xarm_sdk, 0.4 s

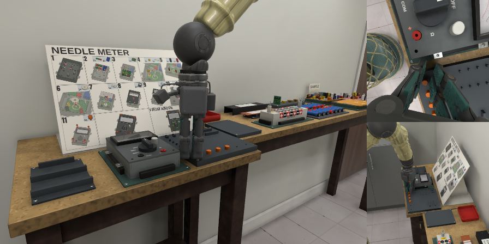R 576 -187 20, 0 0 -100, 68 -74 0, 19. Camera 268 216 219, 61 -75 -26, -77 -64 2
arm.set_servo_cartesian([576.2, -187.0, 19.6, -179.9, -0.3, 42.6])
arm.set_gripper_position(142)

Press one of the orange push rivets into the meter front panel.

arm.set_servo_cartesian([576.2, -186.7, 19.6, -179.9, -0.2, 42.6])
arm.set_gripper_position(0)
